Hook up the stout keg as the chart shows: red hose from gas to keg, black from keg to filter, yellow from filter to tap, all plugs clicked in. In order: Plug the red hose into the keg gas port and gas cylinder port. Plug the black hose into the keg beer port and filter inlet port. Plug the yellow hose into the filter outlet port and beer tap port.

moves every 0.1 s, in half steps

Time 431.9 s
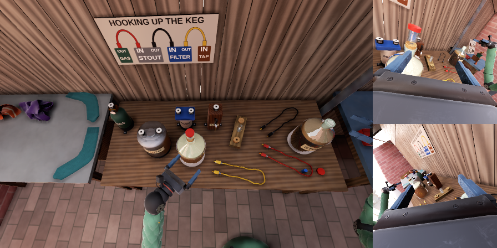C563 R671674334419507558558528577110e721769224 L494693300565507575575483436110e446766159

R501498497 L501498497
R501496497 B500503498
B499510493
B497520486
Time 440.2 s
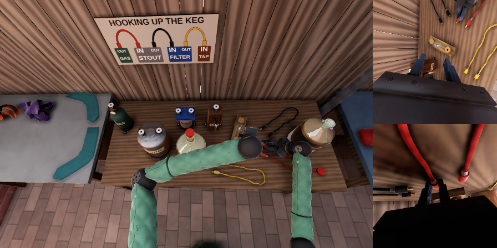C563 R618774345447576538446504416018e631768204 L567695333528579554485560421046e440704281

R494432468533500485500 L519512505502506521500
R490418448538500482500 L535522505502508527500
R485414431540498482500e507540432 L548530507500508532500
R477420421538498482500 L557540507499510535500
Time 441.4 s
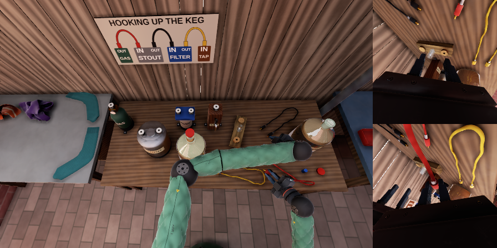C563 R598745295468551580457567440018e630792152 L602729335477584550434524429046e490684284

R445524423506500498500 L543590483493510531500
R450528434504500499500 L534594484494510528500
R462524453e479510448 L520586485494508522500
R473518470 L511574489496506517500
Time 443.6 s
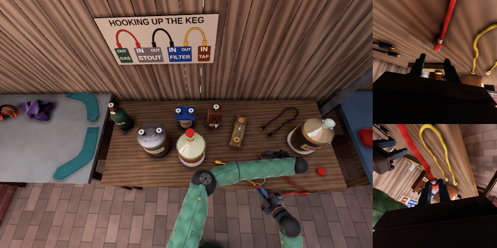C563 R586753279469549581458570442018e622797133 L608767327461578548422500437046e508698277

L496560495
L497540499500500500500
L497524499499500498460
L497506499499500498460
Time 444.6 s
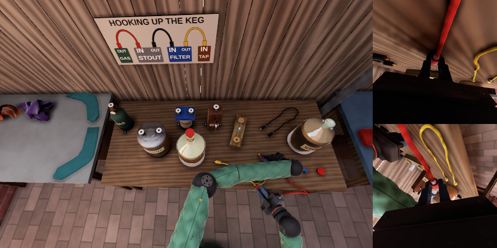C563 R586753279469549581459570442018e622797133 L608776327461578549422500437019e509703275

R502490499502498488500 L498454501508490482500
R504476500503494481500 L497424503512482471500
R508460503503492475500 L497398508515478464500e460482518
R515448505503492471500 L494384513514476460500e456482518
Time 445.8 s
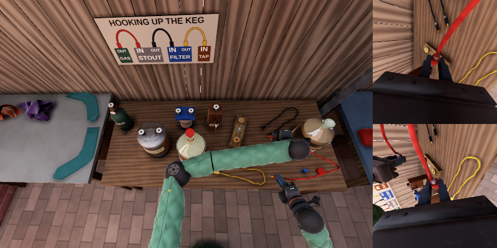C563 R600717287492560580531578445018e662768171 L604710337505581558496558419019e479691285

R538410525498482451500 L481402523501470448500e476520499
R539412527498482451500 L480414521499472449500
R540410529495480450500 L479422522497470445500
R539412532493480451500 L480434519495472446500
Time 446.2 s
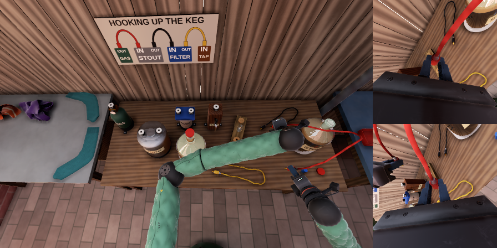C563 R610698293504563578564558450018e676745186 L600691343524576560537550422019e472695285

R540410536492480449500 L479442517493474445500
R538414534492480449500 L480460515491474445500
R538414536492480447500 L481472512491474445500
R532428530490482454500e540388525 L485486506490480454500
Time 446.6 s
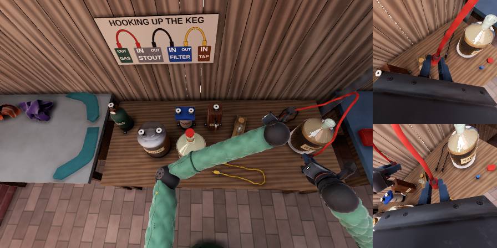C563 R619679302517564575588524460018e684721198 L596682346542567562568522430019e466705283

R524440523491486463500e538396513 L489496504491484461500
R518458512493488473500e524428505 L492500501492488471500
R507480506494492481500e512460504 L495500498494492481500
R501490502498496490500e508484499 L497498499498496490500
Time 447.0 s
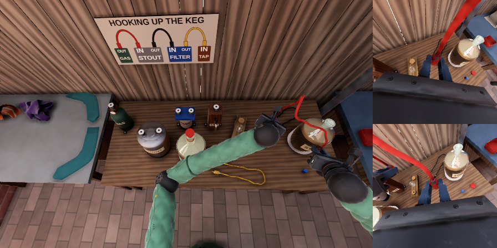C563 R623671306525563573594501467018e691703199 L594682347550560562577501437019e465715279

hold
hold
hold
hold
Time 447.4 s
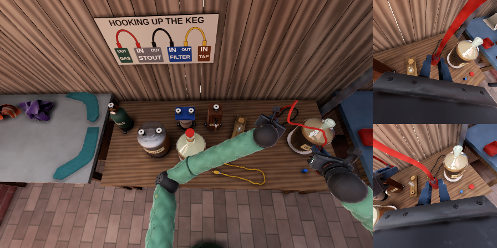C563 R623671306525563573595500468018e691702199 L594682347551559563578500437019e465715279

hold
R495496498
hold
hold
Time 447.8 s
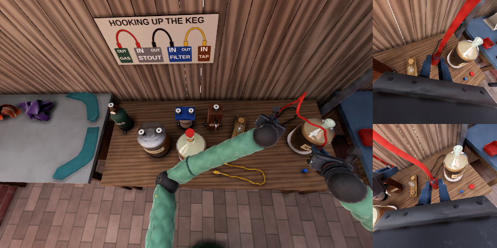C563 R623671306525563573595500468018e691702199 L594682347551559563578500437019e465715279

R497494497
hold
R497496497
hold
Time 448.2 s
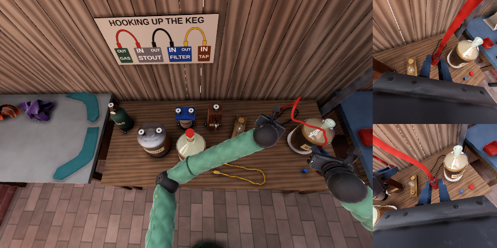C563 R623670306525563573595500468018e691702199 L594682347551559563578500437019e465715279

hold
B500501500
B501505503
B503512507
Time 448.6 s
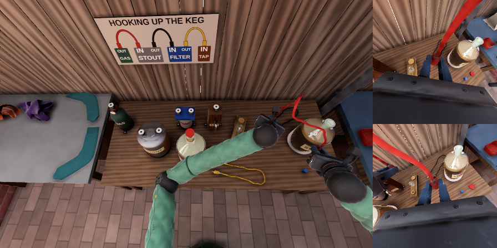C563 R622671306525563573595500468018e690702200 L593682348550559563578501437019e463715279

B505521512
B506530517
B508538521
B510546526
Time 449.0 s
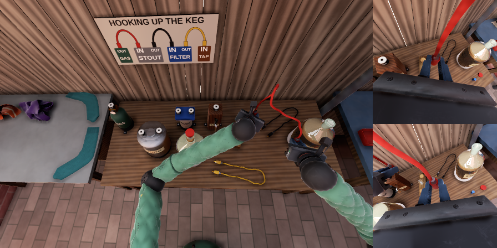C563 R600671317521563575596500473018e673702215 L569682357547559565581500441019e443715281

B510551529
B511557533
B512562535
B513564536
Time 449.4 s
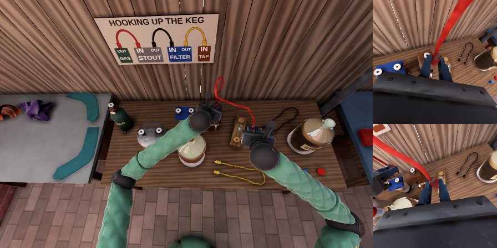C563 R558670333514563576598500482018e641702238 L523682370541559569586500449019e405715283

B513567539
B513568540
B513568539
B513565537
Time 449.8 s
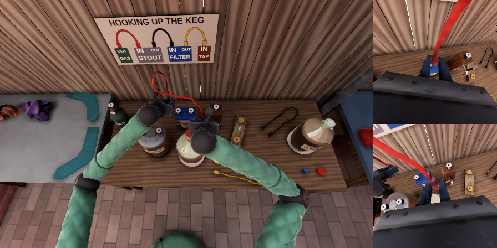C563 R505670347505563577600499494018e599702263 L466682380532559574592500460019e360715280

B513564536
B512558533
B510552530
B509546527
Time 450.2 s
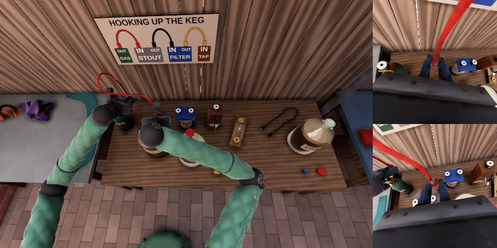C563 R457671355497563577600500504018e560702280 L416682383525559577595500469019e320715273

B508539523
B507532519
B505523513
B503515508
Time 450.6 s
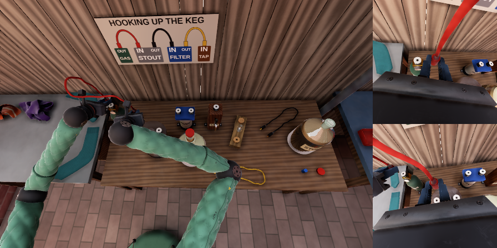C563 R431670356493563577600499510018e538702288 L387682382520559578597500475019e298715267

hold
hold
hold
hold
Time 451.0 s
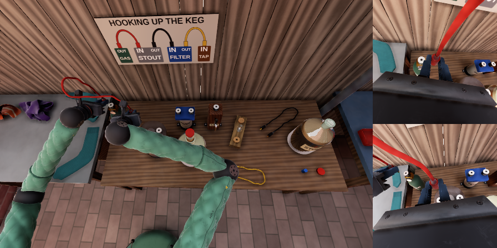C563 R429670356492563577599500511018e536702288 L386682382520559578597500475019e296715266

hold
hold
hold
hold
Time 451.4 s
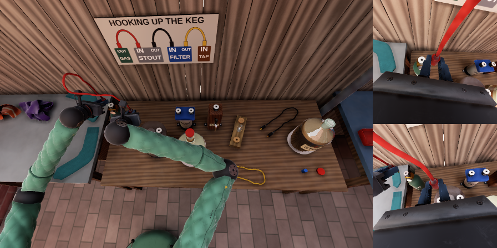C563 R429670356492563577599500510018e535702289 L385682382520559578597500475019e296715266

hold
hold
hold
hold
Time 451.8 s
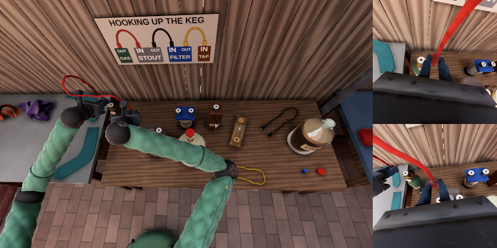C563 R429671356492563577599500510018e536702288 L386682382520559578597500475019e296715266

R497500497 L497498497
R498512494 L495504504
R497530493 L490512513
R496556489 L484522526
